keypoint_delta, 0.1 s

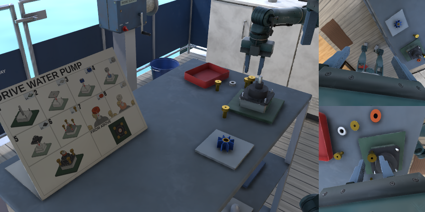R 363 521 1100, 0 100 0, 88 0 -47, 38. L 335 242 614, 0 100 0, -9 0 100, 110. Base. Camera 1510, 0 53 85, 100 -1 0

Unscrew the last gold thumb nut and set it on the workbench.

R500509500500500500500500500 L500500500 B500500500
